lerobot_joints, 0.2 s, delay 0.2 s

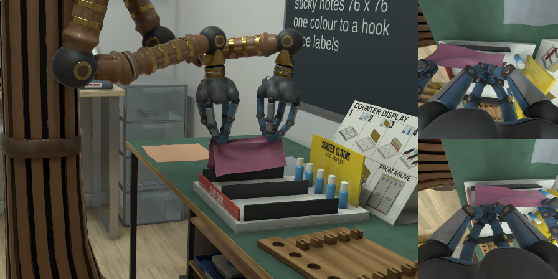R joints 1 -22 -18 126 -9 -97 59, 390 -128 173, 14 -1 -99, 68 -72 10, 0, tips 0 -9 180, 10 1 180, -1 9 183, -12 3 179. L joints -33 24 -4 76 7 -106 -98, 554 -131 173, -14 0 -99, 71 69 -10, 0, tips 0 9 180, 11 1 182, -1 -10 183, -13 -4 179. Torso joints 642. Base. Camera -239 -1674 548, 35 91 -23, 94 -35 4
{"right_j1.pos": 1.0, "right_j2.pos": -22.0, "right_j3.pos": -17.5, "right_j4.pos": 125.7, "right_j5.pos": -9.2, "right_j6.pos": -96.5, "right_j7.pos": 59.4, "right_grip.pos": 0, "right_thumb_x.pos": 0.0, "right_thumb_y.pos": -8.9, "right_thumb_z.pos": 180.1, "right_index_x.pos": 9.7, "right_index_y.pos": 0.7, "right_index_z.pos": 179.8, "right_middle_x.pos": -0.5, "right_middle_y.pos": 9.1, "right_middle_z.pos": 183.4, "right_ring_x.pos": -12.3, "right_ring_y.pos": 2.7, "right_ring_z.pos": 178.5, "left_j1.pos": -33.0, "left_j2.pos": 23.7, "left_j3.pos": -4.4, "left_j4.pos": 75.9, "left_j5.pos": 6.7, "left_j6.pos": -105.9, "left_j7.pos": -97.5, "left_grip.pos": 0, "left_thumb_x.pos": 0.0, "left_thumb_y.pos": 9.2, "left_thumb_z.pos": 179.7, "left_index_x.pos": 10.7, "left_index_y.pos": 1.4, "left_index_z.pos": 181.7, "left_middle_x.pos": -1.1, "left_middle_y.pos": -10.2, "left_middle_z.pos": 182.9, "left_ring_x.pos": -12.8, "left_ring_y.pos": -4.0, "left_ring_z.pos": 178.8, "t1.pos": 642.3, "forward.pos": 0.0, "left.pos": 0.0, "turn_left.pos": 0.0}

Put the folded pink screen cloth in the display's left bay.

{"right_j1.pos": 1.6, "right_j2.pos": -22.9, "right_j3.pos": -15.4, "right_j4.pos": 126.6, "right_j5.pos": -8.2, "right_j6.pos": -96.4, "right_j7.pos": 57.1, "right_grip.pos": 0, "right_thumb_x.pos": 0.0, "right_thumb_y.pos": 14.1, "right_thumb_z.pos": 164.1, "right_index_x.pos": -21.3, "right_index_y.pos": -0.3, "right_index_z.pos": 156.8, "right_middle_x.pos": 0.5, "right_middle_y.pos": -29.8, "right_middle_z.pos": 157.4, "right_ring_x.pos": 16.7, "right_ring_y.pos": -0.3, "right_ring_z.pos": 158.5, "left_j1.pos": -34.2, "left_j2.pos": 25.1, "left_j3.pos": -4.8, "left_j4.pos": 73.9, "left_j5.pos": 7.1, "left_j6.pos": -105.2, "left_j7.pos": -96.1, "left_grip.pos": 0, "left_thumb_x.pos": 0.0, "left_thumb_y.pos": -13.6, "left_thumb_z.pos": 164.6, "left_index_x.pos": -24.3, "left_index_y.pos": 0.3, "left_index_z.pos": 155.9, "left_middle_x.pos": -0.4, "left_middle_y.pos": 27.6, "left_middle_z.pos": 157.8, "left_ring_x.pos": 17.1, "left_ring_y.pos": -0.1, "left_ring_z.pos": 158.6, "t1.pos": 642.3, "forward.pos": 0.0, "left.pos": 0.0, "turn_left.pos": 0.0}
